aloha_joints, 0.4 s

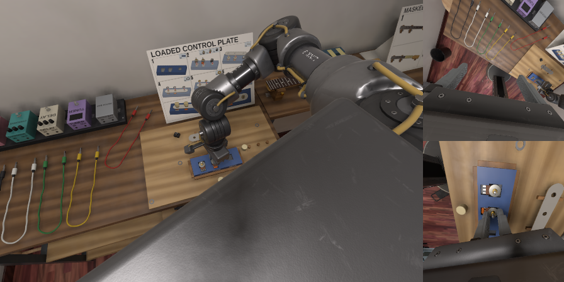R joints 69 35 -111 117 -68 -30 82, 357 -231 59, 0 0 -100, 100 -4 0, 18. L joints 134 20 -131 82 -74 43 143, 577 261 500, 0 0 -100, 0 -100 0, 110. Torso joints 918. Head -36 60. Camera 104 -39 747, 40 -29 -87, -58 -81 0
[2.330, 0.350, -2.279, 1.427, -1.299, 0.750, 2.494, 1.00, 1.212, 0.603, -1.940, 2.044, -1.178, -0.521, 1.431, 0.16, 0.918, -0.621, 1.051]

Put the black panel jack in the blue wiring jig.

[2.330, 0.348, -2.280, 1.423, -1.299, 0.752, 2.491, 1.00, 1.311, 0.556, -1.923, 1.951, -1.188, -0.384, 1.213, 0.31, 0.918, -0.621, 1.051]
